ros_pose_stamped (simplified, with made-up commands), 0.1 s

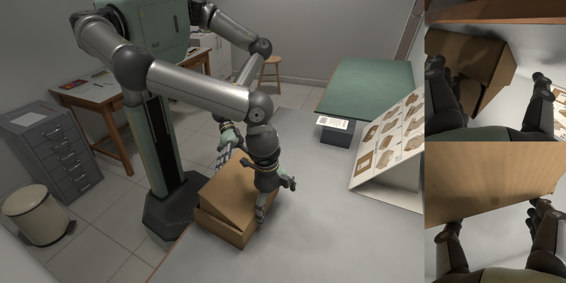R 701 -185 848, 11 17 -98, 7 98 18, 120, tips 0 -70 145, 23 67 146, 0 67 146, -23 67 146. L 539 -103 835, 72 -49 -50, 38 87 -31, 126, tips 0 80 142, 23 -89 139, 0 -88 141, -23 -77 146. Base. Camera 874 -616 1388, -55 61 -58, 78 62 -9
right_pose: {position: {x: 0.7008, y: -0.1848, z: 0.8478}, orientation: {x: 0.041, y: 0.994, z: 0.089, w: 0.053}}
right_gripper: {position: 0.1199}
right_thumb: {thumb_x: 0.0000, thumb_y: -0.0704, thumb_z: 0.1453}
right_index: {index_x: 0.0230, index_y: 0.0674, index_z: 0.1464}
right_middle: {middle_x: 0.0000, middle_y: 0.0672, middle_z: 0.1464}
right_ring: {ring_x: -0.0230, ring_y: 0.0674, ring_z: 0.1465}
left_pose: {position: {x: 0.5389, y: -0.1028, z: 0.8353}, orientation: {x: 0.101, y: 0.859, z: -0.234, w: 0.444}}
left_gripper: {position: 0.1261}
left_thumb: {thumb_x: 0.0000, thumb_y: 0.0799, thumb_z: 0.1418}
left_index: {index_x: 0.0230, index_y: -0.0894, index_z: 0.1388}
left_middle: {middle_x: 0.0000, middle_y: -0.0876, middle_z: 0.1405}
left_ring: {ring_x: -0.0230, ring_y: -0.0774, ring_z: 0.1464}
base: {forward: 0.0000, left: 0.0000, turn_left: 0.000}

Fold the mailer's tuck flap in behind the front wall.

right_pose: {position: {x: 0.6996, y: -0.1849, z: 0.8473}, orientation: {x: 0.040, y: 0.994, z: 0.089, w: 0.053}}
right_thumb: {thumb_x: 0.0000, thumb_y: -0.0700, thumb_z: 0.1456}
right_index: {index_x: 0.0230, index_y: 0.0675, index_z: 0.1463}
right_middle: {middle_x: 0.0000, middle_y: 0.0669, middle_z: 0.1465}
right_ring: {ring_x: -0.0230, ring_y: 0.0670, ring_z: 0.1461}
left_pose: {position: {x: 0.5364, y: -0.1023, z: 0.8308}, orientation: {x: 0.092, y: 0.866, z: -0.213, w: 0.442}}
left_thumb: {thumb_x: 0.0000, thumb_y: 0.0796, thumb_z: 0.1420}
left_index: {index_x: 0.0230, index_y: -0.0891, index_z: 0.1392}
left_middle: {middle_x: 0.0000, middle_y: -0.0881, middle_z: 0.1409}
left_ring: {ring_x: -0.0230, ring_y: -0.0706, ring_z: 0.1495}
base: {forward: 0.0000, left: -0.0002, turn_left: 0.000}
